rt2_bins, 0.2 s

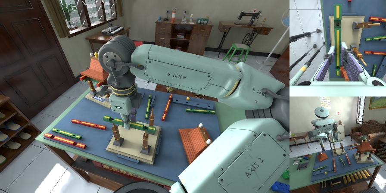R 505 38 212, 0 0 -100, 94 -34 0, 15. Base. Camera 240 -5 566, 75 -4 -66, -6 -100 0

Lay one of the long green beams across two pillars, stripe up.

0 128 128 114 128 128 128 255 128 128 128
